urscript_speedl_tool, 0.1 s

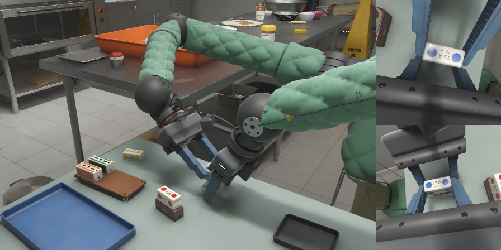R 45 394 635, 60 61 -52, -65 0 -76, 49. L 64 435 620, -32 91 27, 64 0 77, 59. Camera 1304, 0 42 91, 100 1 0

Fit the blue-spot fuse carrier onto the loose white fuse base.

speedl(in_tool([-0.012, -0.001, 0.005, 0.00, 0.00, 0.00]), a=5) # right
rq_move(164) # right
speedl(in_tool([-0.001, 0.000, 0.000, 0.00, 0.00, 0.00]), a=5) # left
rq_move(140) # left
